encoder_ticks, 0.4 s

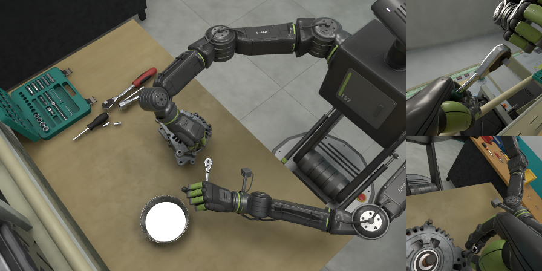R joints 89 40 -80 55 121 -103 -97, 526 -271 895, 1 0 -100, -47 88 0, 3, tips 15 38 124, 24 55 125, 6 55 124, -10 43 56, -22 41 51. L joints 70 8 -91 64 104 33 -36, 666 -146 913, 74 -58 -34, -21 27 -94, 0, tips 26 -67 106, 21 -44 62, 5 -40 64, -10 -36 59, -18 -33 50. Torso joints 298. Camera 855 181 1968, -30 -37 -88, -76 65 -1
3066,2502,1134,2669,3424,872,944,3,15,38,124,24,55,125,6,55,124,-10,43,56,-22,41,51,2846,2134,1017,2774,3233,2425,1634,0,26,-67,106,21,-44,62,5,-40,64,-10,-36,59,-18,-33,50,298

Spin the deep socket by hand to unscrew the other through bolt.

3070,2474,1131,2635,3409,828,881,0,15,43,122,23,53,123,7,54,124,-11,43,56,-21,41,51,2846,2134,1018,2776,3236,2423,1631,0,27,-84,91,20,-40,61,5,-40,63,-12,-38,57,-16,-36,49,298
